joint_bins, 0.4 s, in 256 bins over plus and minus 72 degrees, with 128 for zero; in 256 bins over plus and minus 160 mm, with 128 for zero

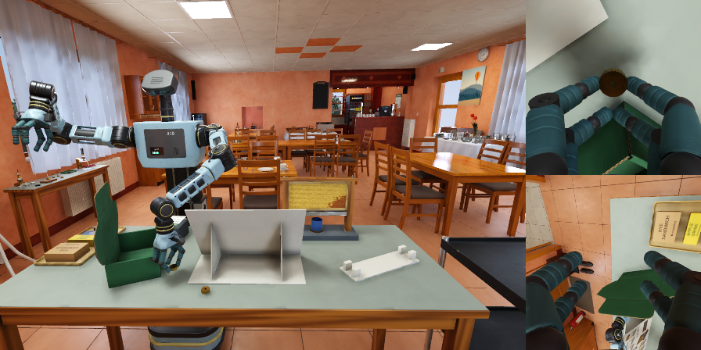R joints 122 86 -82 116 -84 102 32, 422 -378 487, 44 0 -90, -90 1 -44, 63, tips 19 -40 131, 19 39 131, -19 39 131, -19 -39 131. L joints 76 23 -107 66 -93 64 16, 536 139 55, 0 0 -100, 86 -51 0, 22, tips 18 19 130, 19 -20 130, -19 -8 127, -19 7 127. Torso joints 812. Base. Camera 1352 509 590, -97 -3 -24, -2 100 -2

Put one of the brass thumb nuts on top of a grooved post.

128 128 128 128 128 128 128 143 128 128 128 128 128 128 128 128 128 128 128 128 140 135 132 143 132 140 132 17 128 128 128 128 128 128 128 128 128 128 128 128 128 128 128 128
